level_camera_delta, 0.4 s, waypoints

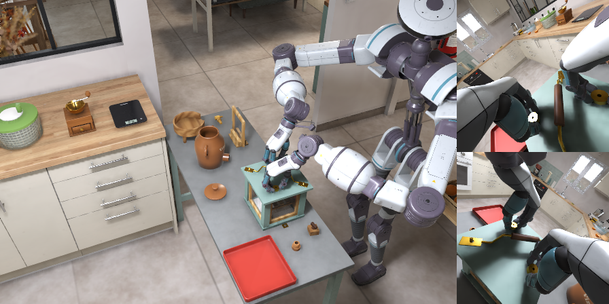R 196 1295 1404, 1 100 0, -80 1 -59, 17, tips 21 39 153, 34 77 155, 8 77 154. L 183 1292 1250, 0 100 -1, 99 0 15, 18, tips 21 -38 153, 33 -77 154, 9 -77 154. Base. Camera 1514, -1 66 75, 100 1 0

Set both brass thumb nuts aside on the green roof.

R500500500500500500503t500498499i500501500m500501500 L500501500500500500502t500501499i500499500m500499500 B500500500
